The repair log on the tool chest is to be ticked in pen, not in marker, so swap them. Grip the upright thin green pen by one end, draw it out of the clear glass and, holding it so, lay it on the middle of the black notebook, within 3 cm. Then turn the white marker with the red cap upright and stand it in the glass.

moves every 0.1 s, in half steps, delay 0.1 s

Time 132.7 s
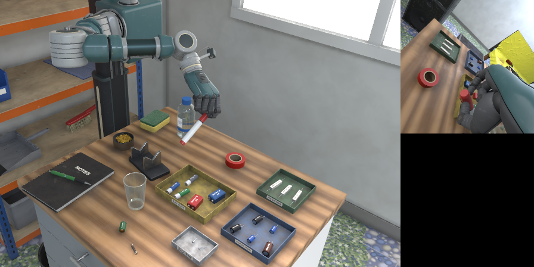C533 R513650501499599484565489425006t518532607i518560608m506545563r490542556l478542551e414603508

R443462423522514471500
R443462423522514471500
R441464424522514471500
R439466422522514471500
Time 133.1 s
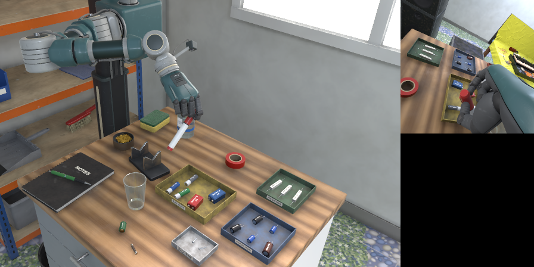C533 R502643485519598499555489417006t518532607i518560608m506545563r490542556l478542551e395608510

R435468420522514471500
R435470420522514471500
R433478422522514473500
R433484422522514473500
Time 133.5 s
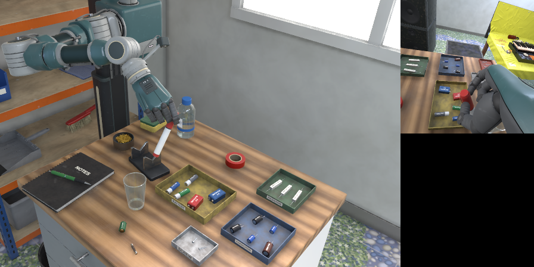C533 R490636469539591512544492411006t518532607i518560608m506545563r490542556l478542551e382612514

R437490426520514473500
R444500433516512475500
R456508447511508483500
R467514460507506490500e494500504
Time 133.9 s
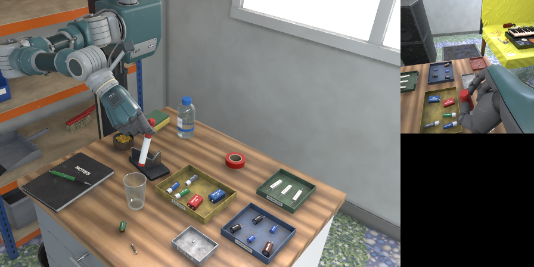C533 R478634454557580520535498406006t518532607i518560608m506545563r490542556l478542551e376615516

R485510479
hold
hold
hold
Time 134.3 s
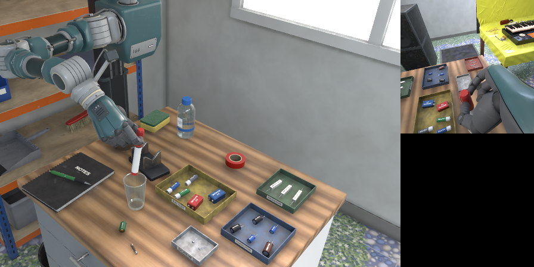C533 R474636448561576521533500405006t518532607i518560608m506545563r490542556l478542551e375615517

hold
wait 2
R500498506
hold
hold
